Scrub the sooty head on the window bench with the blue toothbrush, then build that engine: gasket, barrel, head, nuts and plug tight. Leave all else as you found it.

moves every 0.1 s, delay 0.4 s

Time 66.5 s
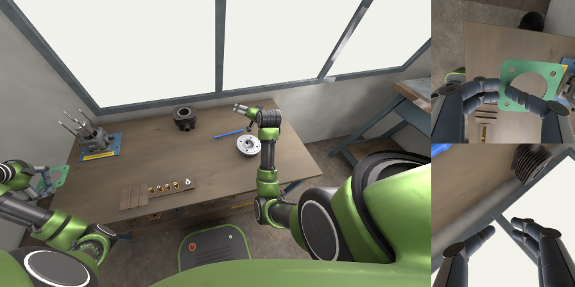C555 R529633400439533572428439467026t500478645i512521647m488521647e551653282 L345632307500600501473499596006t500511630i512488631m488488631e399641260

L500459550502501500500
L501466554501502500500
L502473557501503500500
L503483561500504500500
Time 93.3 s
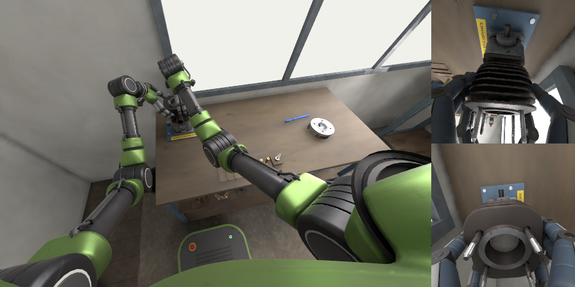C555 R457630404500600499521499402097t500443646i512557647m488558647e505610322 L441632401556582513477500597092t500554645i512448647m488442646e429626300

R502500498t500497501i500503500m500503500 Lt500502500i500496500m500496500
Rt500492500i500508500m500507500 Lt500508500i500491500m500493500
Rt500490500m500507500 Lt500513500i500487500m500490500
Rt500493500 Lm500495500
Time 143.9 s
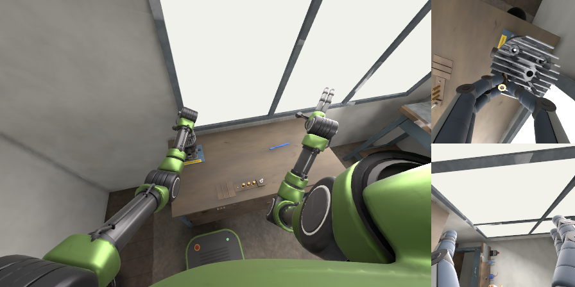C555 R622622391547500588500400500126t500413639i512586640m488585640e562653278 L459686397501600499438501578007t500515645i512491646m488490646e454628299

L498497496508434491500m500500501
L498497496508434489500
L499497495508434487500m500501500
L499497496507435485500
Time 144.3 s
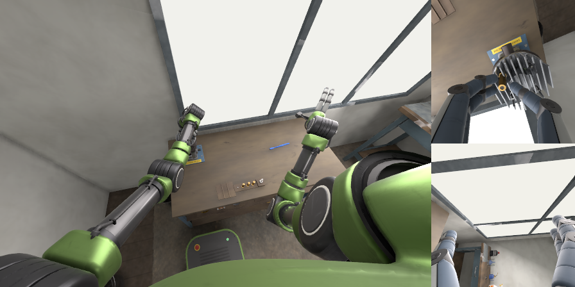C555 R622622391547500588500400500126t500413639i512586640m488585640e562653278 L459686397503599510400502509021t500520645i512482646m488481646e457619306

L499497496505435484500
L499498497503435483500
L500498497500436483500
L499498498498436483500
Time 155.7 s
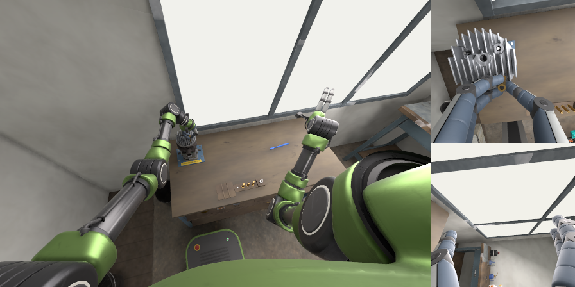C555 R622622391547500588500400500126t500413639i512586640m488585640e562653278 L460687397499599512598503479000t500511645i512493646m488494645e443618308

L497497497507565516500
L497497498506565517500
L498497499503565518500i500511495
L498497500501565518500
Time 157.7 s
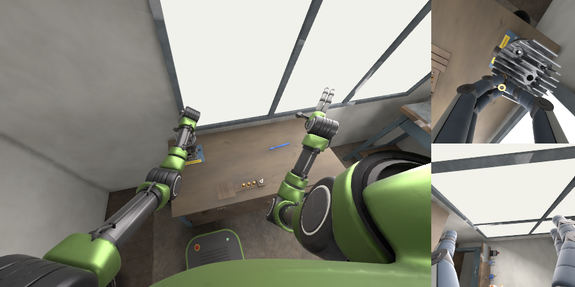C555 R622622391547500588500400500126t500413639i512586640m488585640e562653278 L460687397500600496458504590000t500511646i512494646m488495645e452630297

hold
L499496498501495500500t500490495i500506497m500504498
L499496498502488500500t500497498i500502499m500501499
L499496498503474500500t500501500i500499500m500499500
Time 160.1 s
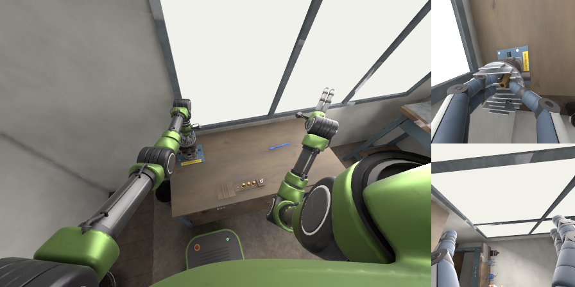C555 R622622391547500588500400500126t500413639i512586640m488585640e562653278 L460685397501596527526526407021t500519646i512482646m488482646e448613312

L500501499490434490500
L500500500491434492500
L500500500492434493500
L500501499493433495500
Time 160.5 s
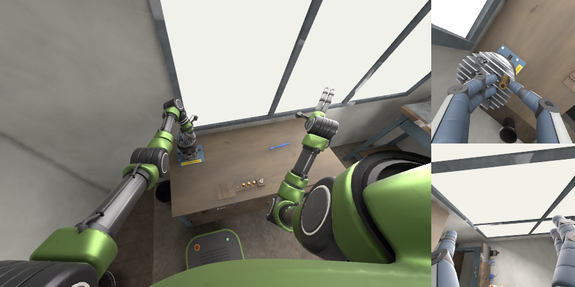C555 R622622391547500588500400500126t500413639i512586640m488585640e562653278 L460686397499598518583510445021t500519646i512482646m488482646e443616310

L499501499495433496500
L499500499496433498500
L499499500498436499500
L500499500499450499500
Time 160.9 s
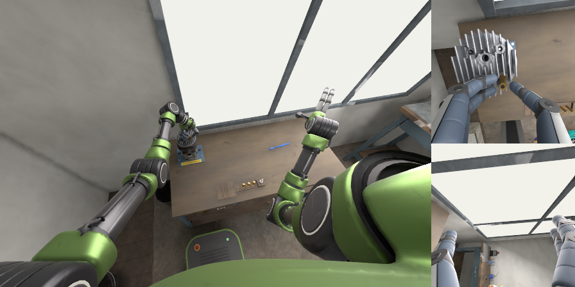C555 R622622391547500588500400500126t500413639i512586640m488585640e562653278 L460687397499600504595500532021t500519646i512482646m488482646e443626302

L500500500500467499500
L500500499500484500500
hold
hold
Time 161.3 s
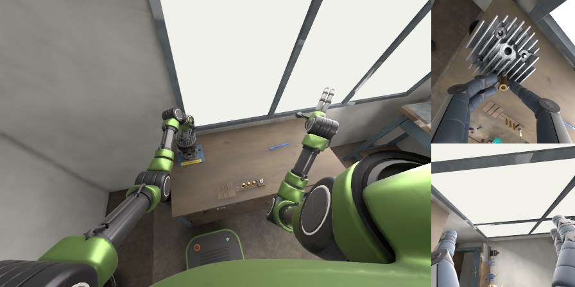C555 R622622391547500588500400500126t500413639i512586640m488585640e562653279 L460687398499600500553501585021t500519646i512482646m488482646e446632296

hold
L499499498500503500500t500495499i500504500m500503500
L500499498500505500500t500494499m500504500
L499499498501507500500i500504500m500504500
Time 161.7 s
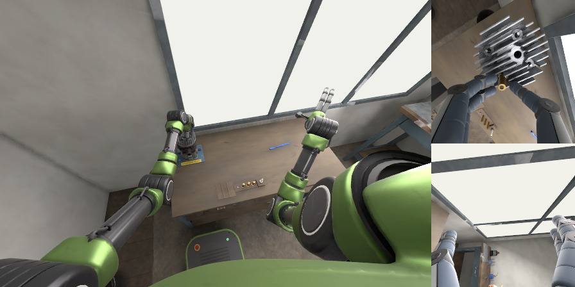C555 R622622391547500588500400500126t500413639i512586640m488585640e562653278 L460687398500600499534501594021t500519646i512482646m488482646e447633295

L499499498501512500500t500495500i500505500m500504500
L499500497501529500500m500504500
L500500497501547500500t500501500i500505500m500504500
L500499497503560501500i500505500m500504500
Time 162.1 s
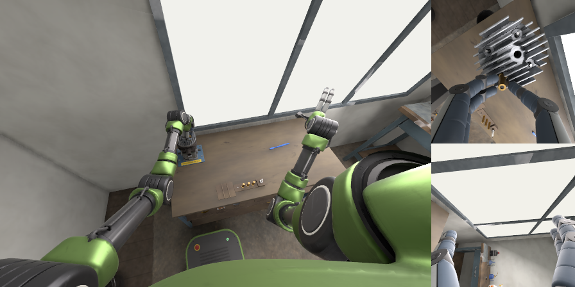C555 R622622391547500588500400500126t500413639i512586640m488585640e562653279 L460687398499600499538501593013t500515645i512485646m488484646e447633295

L500499497504566501500i500505500m500504500
L500498498506567502500i500505500m500504500
L500498497507567503500i500501500m500504500
L500498497508567504500t500498500i500503499m500501500
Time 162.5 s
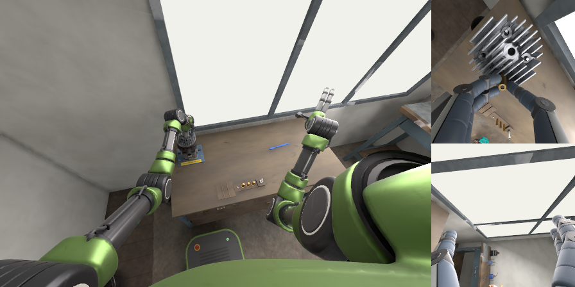C555 R622622391547500588500400500126t500413639i512586640m488585640e562653278 L460687397499600501570501572008t500514646i512490647m488489646e444630298

L500498496509567506500t500493497i500507496m500503498
L500498496510566508500t500488495i500511495m500506497
L500499495511566510500t500488495i500511495m500507497
L499498496510565512500m500507497
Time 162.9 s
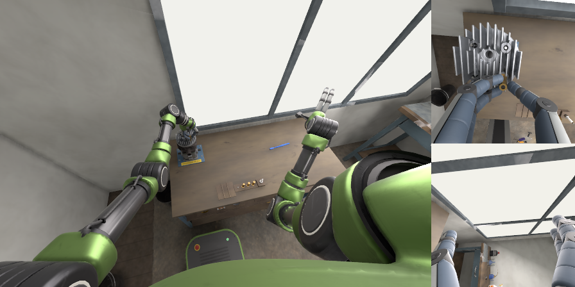C555 R622622391547500588500400500126t500413639i512586640m488585640e562653278 L460687397499600509600502499006t500516646i512491648m488493647e443621307

L498498496509565514500t500492497i500508497m500505498
L498498496507565516500t500494498i500507497m500504498
L498498497505565517500t500493498i500508497m500505498
L498498498502564517500t500494498i500507497m500504498
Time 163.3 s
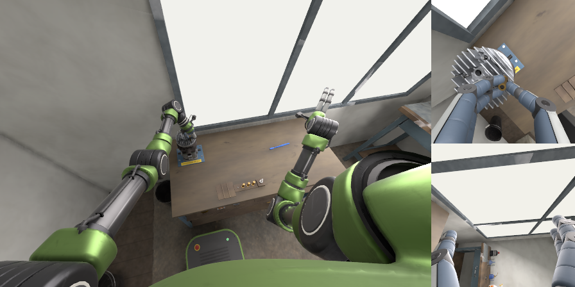C555 R622622391547500588500400500126t500413639i512586640m488585640e562653278 L460687397501597524560518422001t500512644i512494646m488494646e445614311

L498497499500564517500m500505498
L498497499497564517500t500492496i500508496m500506497
L498497499495565517500t500491496i500509496m500507497
L498497500493565516500t500490496
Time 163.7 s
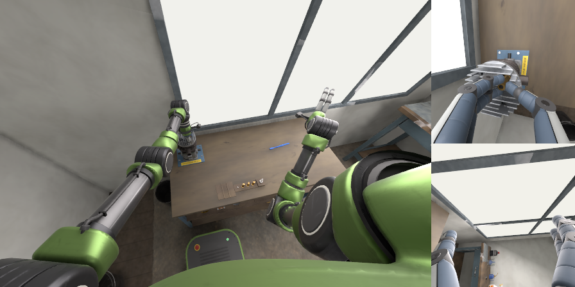C555 R622622391547500588500400500126t500413639i512586640m488585640e562653278 L459687397504596529484529406001t500512644i512494646m488494646e451612312

L499497500492566515500i500509496m500507496
L499497500492566513500
L499497500492566511500
L498497500492566508500
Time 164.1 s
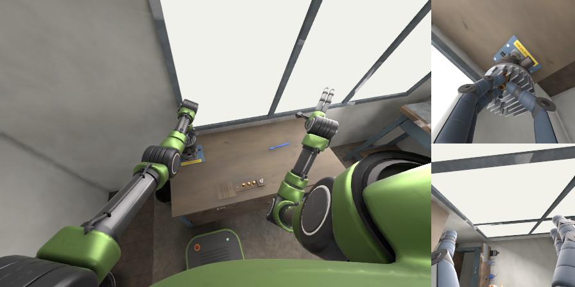C555 R622622391547500588500400500126t500413639i512586640m488585640e562653278 L459687397505597522424518438000t500512644i512494646m488494646e456613311

L499497500493567506500
L499497500494567504500
L499497500495567503500
L499497499495567501500
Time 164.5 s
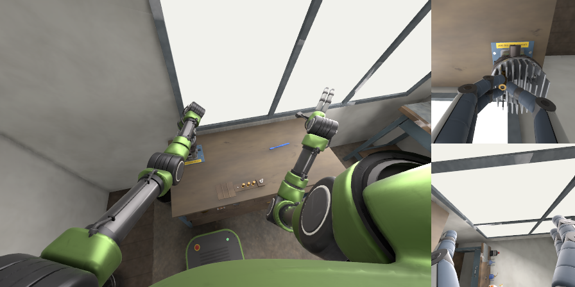C555 R622622391547500588500400500126t500413639i512586640m488585640e562653278 L459687397503600508401502512000t500512644i512494646m488495645e457621305

L500497500496563500500t500489495m500506498
L499497500498544500500
L499497499500523500500
Li500511495
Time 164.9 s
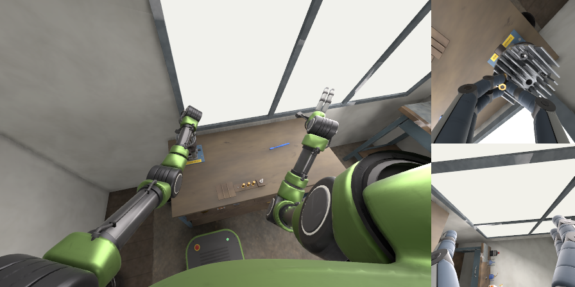C555 R622622391547500588500400500126t500413639i512586640m488585640e562653278 L460687398500600497449503586000t500512644i512494646m488495645e453629298

hold
hold
L499498498500495500500t500493497i500508497m500505498
L499497498501488500500t500497499i500503499m500502499
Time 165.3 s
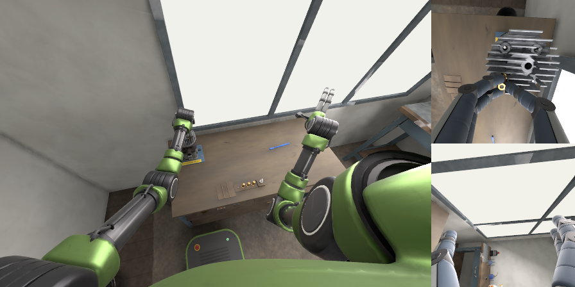C555 R622622391547500588500400500126t500413639i512586640m488585640e562653278 L460687398499600495485504599000t500511644i512494646m488494646e451631297

L498497498502474500500t500501500i500499500m500499500
L498497497503460500500t500502500i500498500m500498500
L498498497504447500500t500503500i500496500m500497500
L499499496506439499500t500504500i500495500m500497500
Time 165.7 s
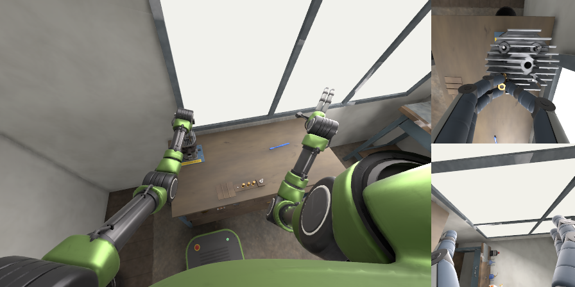C555 R622622391547500588500400500126t500413639i512586640m488585640e562653278 L460687398499600495483504598000t500511644i512494647m488494646e451631297

L499499497507434498500t500507500i500488499m500492499
L499499497507433497500t500507501i500490500m500491500
L498498497507433495500t500502501i500494500m500494500
L498498497508433493500
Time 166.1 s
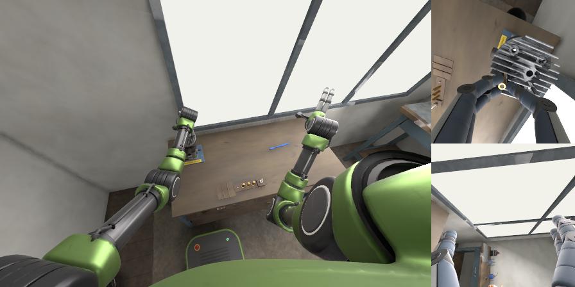C555 R622622391547500588500400500126t500413639i512586640m488585640e562653278 L459686398501600499438502579007t500515645i512491647m488490646e455628299

L498497496509434491500
L498497496509434489500
L498497495508434487500m500501500
L499497496507435485500
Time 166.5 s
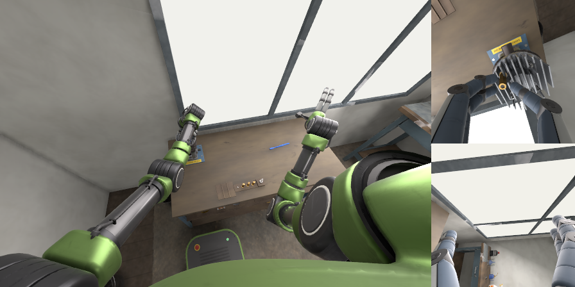C555 R622622391547500588500400500126t500413639i512586640m488585640e562653278 L459686397503600509400502510022t500520645i512482646m488482646e457619307

L499497496505435484500
L499498497503436483500
L500498497500436482500
L500498498498436482500
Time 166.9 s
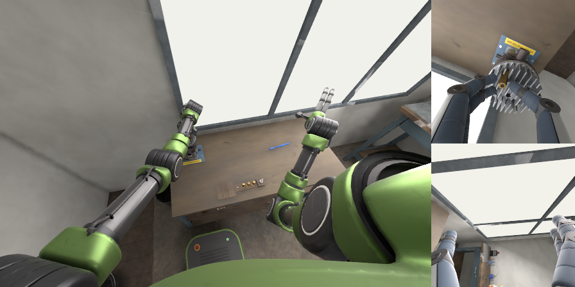C555 R622622391547500588500400500126t500413639i512586640m488585640e562653278 L459686397504597525432521429020t500519646i512482646m488482646e455614311

L500499498495435483500
L500499499493435484500
L500500499491435485500
L500500500490435486500
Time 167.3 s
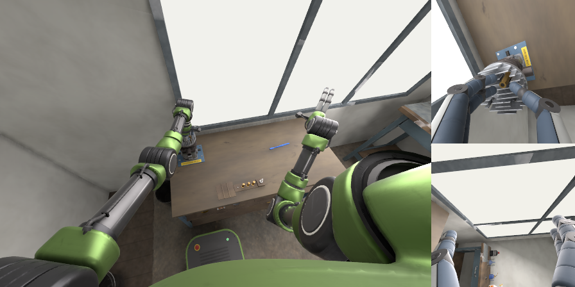C555 R622622391547500588500400500126t500413639i512586640m488585640e562653278 L460686397502596529506529404020t500519646i512482646m488482646e449613312

L499501500489434488500
L500501500489434490500
L500500499491434492500
L500500499492434493500
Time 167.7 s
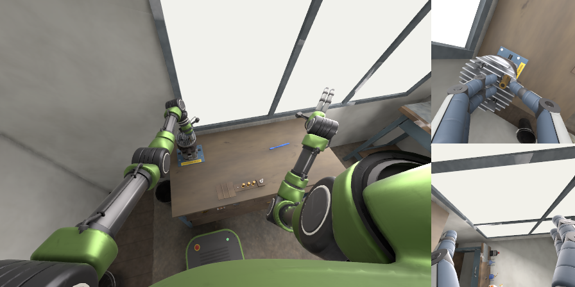C555 R622622391547500588500400500126t500413639i512586640m488585640e562653278 L460686397500598522570516430020t500519646i512482646m488482646e444615311

L499500499494434495500
L499500499495433496500
L500500499496433498500
L500500499498436498500
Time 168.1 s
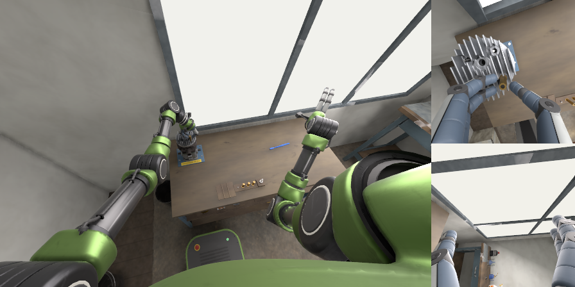C555 R622622391547500588500400500126t500413639i512586640m488585640e562653278 L460686397499600508600501502020t500519646i512482646m488482646e443623305

L500500500499450499500
L500500500500467500500
L500500499500483500500
hold
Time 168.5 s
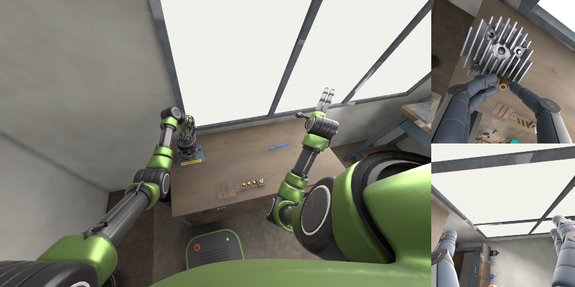C555 R622622391547500588500400500126t500413639i512586640m488585640e562653279 L460687398499600500560501580020t500519646i512482646m488482646e445631297

hold
hold
hold
L499499498500503500500t500495500i500505500m500504500
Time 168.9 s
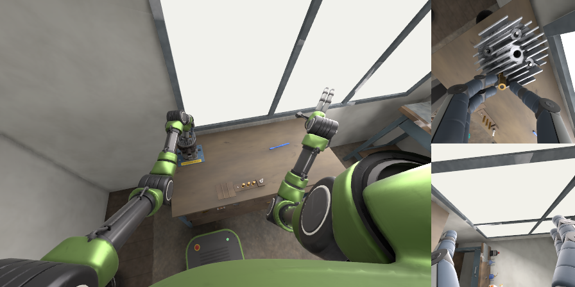C555 R622622391547500588500400500126t500413639i512586640m488585640e562653279 L460687398500600500534500594020t500519646i512482646m488482646e447633295

L499499499500506500500
L499499499500508500500t500495500i500505500m500504500
L499499499501512500500t500495500i500505500m500504500
L499499498501528500500t500495500i500505500m500504500
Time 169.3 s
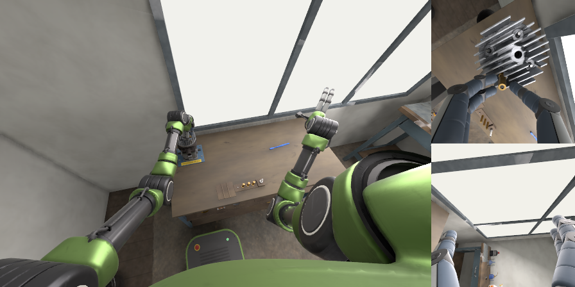C555 R622622391547500588500400500126t500413639i512586640m488585640e562653279 L460687398500600500534500594018t500518646i512482647m488483646e447633295

L500499497502547500500t500499500i500505500m500504500
L500499497503561501500i500505500m500504500
L500499496504566501500t500500499i500505500m500504500
L500498497506567502500i500502500m500505500
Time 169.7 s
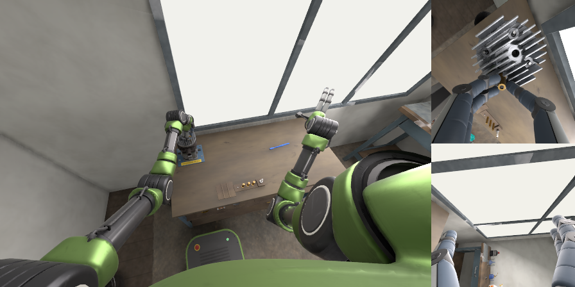C555 R622622391547500588500400500126t500413639i512586640m488585640e562653278 L460687398499600500556500583007t500513646i512489647m488489646e446632296

L500498497507567503500t500498499m500502500
L500498497509567505500t500491497i500506497m500503498
L500498496509566506500t500485494i500511495m500507496
L499498496510566508500t500484493i500513494m500509495
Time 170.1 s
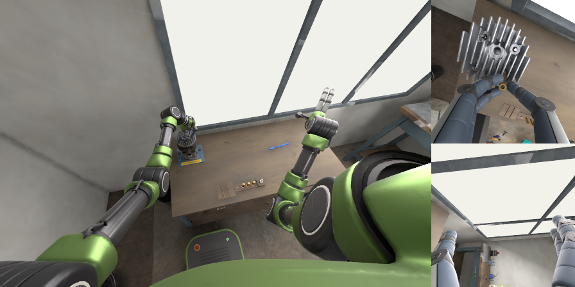C555 R622622391547500588500400500126t500413639i512586640m488585640e562653278 L460687397499600506598500519005t500514646i512492647m488493647e443626302

L498498496510566510500t500484493i500514494m500509496
L498498496510566512500t500487494i500513494m500508497
L498497497509565514500t500486493i500514493m500508496
L498497497508565516500t500485493i500515493m500509496
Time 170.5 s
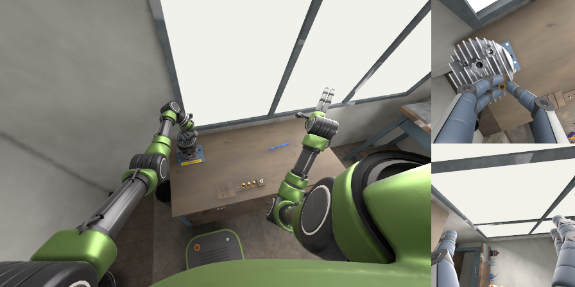C555 R622622391547500588500400500126t500413639i512586640m488585640e562653278 L460687397500599517587508451001t500511645i512493647m488494645e443616310

L498497498506564517500i500515492
L498497499503564517500t500488494i500514493m500508496
L498497500500564517500t500486493i500515492m500509495
L498496500497565517500t500486494
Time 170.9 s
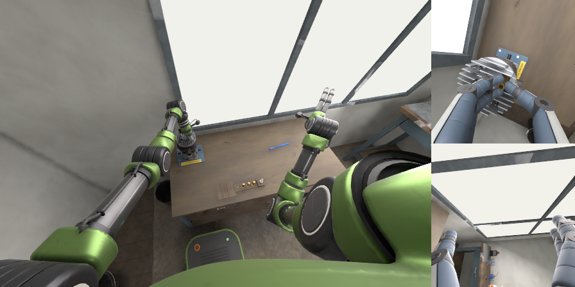C555 R622622391547500588500400500126t500413639i512586640m488585640e562653278 L460687396503596528514527405000t500510644i512493647m488494645e448612312

L499496500496566517500
L499496501494566516500
L499496500493566514500
L499496500492566512500
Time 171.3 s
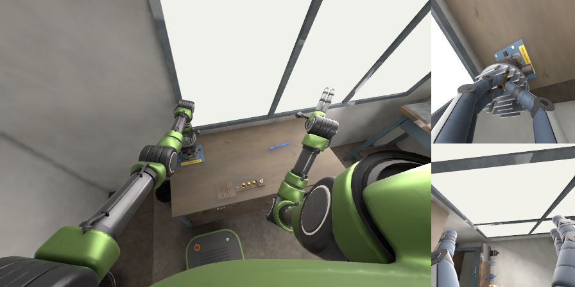C555 R622622391547500588500400500126t500413639i512586640m488585640e562653278 L459687396505597525447524419000t500510644i512493646m488494646e454612312

L499496500493566511500
L500497500493567509500
L500496500494567507500
L500496500494567504500
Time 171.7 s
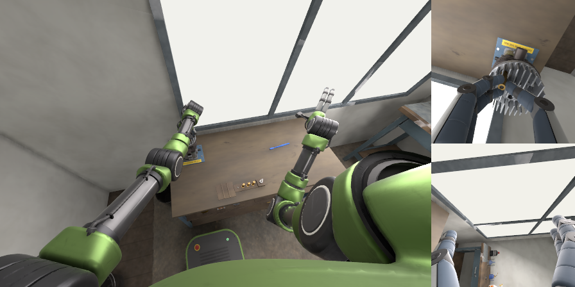C555 R622622391547500588500400500126t500413639i512586640m488585640e562653278 L459687397504599513402507482000t500511645i512494646m488495645e457616308

L500496499495567502500
L500496499495567501500
L500496499496563500500
L499496499498544499500t500484492i500513494m500507497
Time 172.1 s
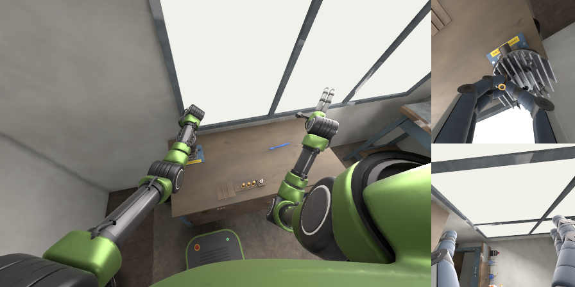C555 R622622391547500588500400500126t500413639i512586640m488585640e562653278 L460687397501600500425501567000t500511645i512494646m488495645e456625301

L499496499500523498500
hold
hold
hold
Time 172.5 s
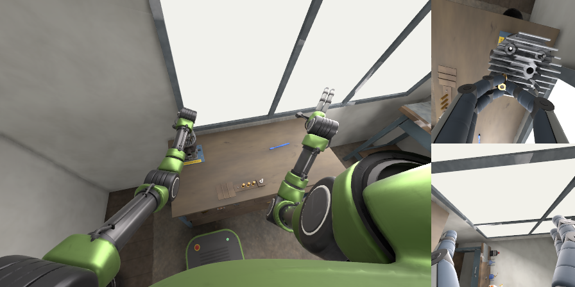C555 R622622391547500588500400500126t500413639i512586640m488585640e562653278 L460687397498600495479505598000t500511645i512494646m488495645e452630296

Lt500489495i500511495m500506498
Lt500496498i500504498m500502499
L499496498t500501500i500499500m500499500
Lt500502500i500498500m500498500
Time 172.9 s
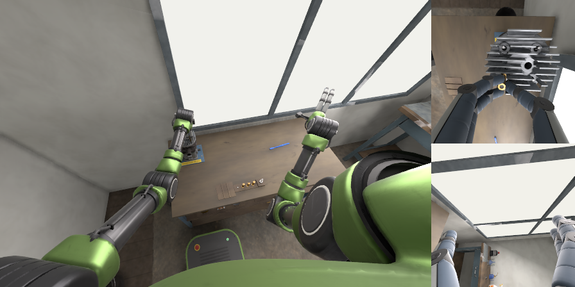C555 R622622391547500588500400500126t500413639i512586640m488585640e562653278 L460687398499600495486505599000t500511645i512493646m488495645e451631296

Lt500503500i500497500m500497500
Lt500504500i500496500m500496500
Lt500508500i500489499m500489500
Lt500505500i500491499m500488500
Li500494500m500489500
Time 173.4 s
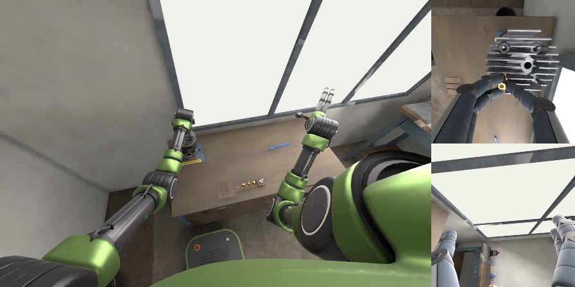C555 R622622391547500588500400500126t500413639i512586640m488585640e562653278 L460687398499600495486504599004t500513645i512491647m488493646e451631297

Lm500496501
Lm500500501
hold
L499498498
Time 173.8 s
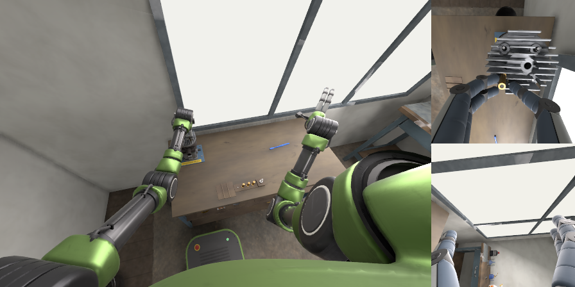C555 R622622391547500588500400500126t500413639i512586640m488585640e562653278 L460686398499600495486505599021t500520645i512482646m488481646e451631297

L499494498
L499487498
L499478499
L499471498
L499468499
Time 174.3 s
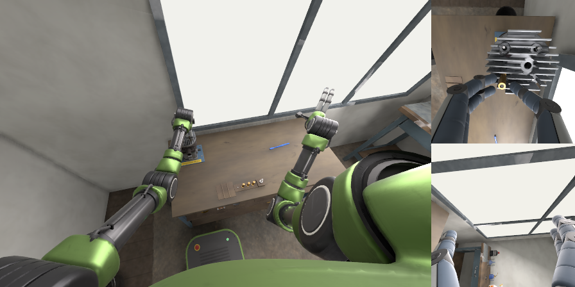C555 R622622391547500588500400500126t500413639i512586640m488585640e562653278 L460686398499600495486505599022t500520645i512481646m488481647e451631297

L499471498
L500480499
hold
hold
